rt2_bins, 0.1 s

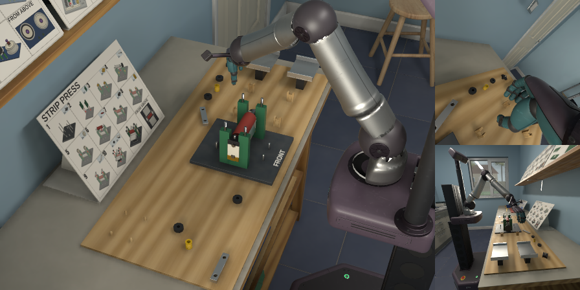R 563 -275 153, 6 -17 -98, 44 -88 18, 41, tips 15 19 125, 21 75 125, 4 75 125, -13 75 121, -27 78 109. Base. Camera 15 1202 1237, 28 -70 -66, -93 -38 0

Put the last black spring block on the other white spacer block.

0 135 110 122 131 131 136 145 128 128 128 128 128 128 128 128 128 128 128 128 128 128 128 128 128 128
